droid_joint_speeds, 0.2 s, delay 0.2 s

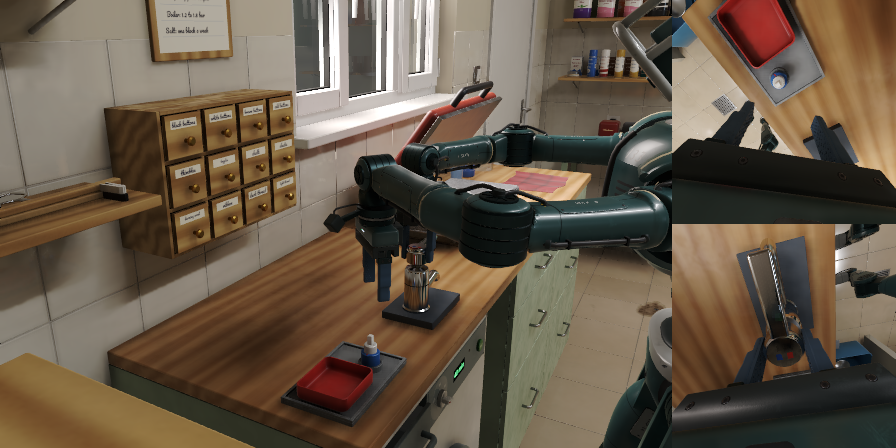R joints 88 8 -87 72 -92 92 -21, 512 7 148, 0 1 -100, -100 10 0, 45. L joints 92 43 -89 86 -88 92 -99, 522 235 168, 0 -1 -100, 62 -79 1, 76. Torso joints 478. Base. Camera 177 1167 608, 39 -87 -31, -91 -41 -2

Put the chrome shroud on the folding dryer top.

[0.16, 0.23, 0.11, 0.17, 0.12, 0.17, 0.10, 0.68, 0.01, -0.10, 0.01, 0.01, 0.01, 0.01, 0.11, 0.31, -0.001, 0.000, 0.000, 0.00]
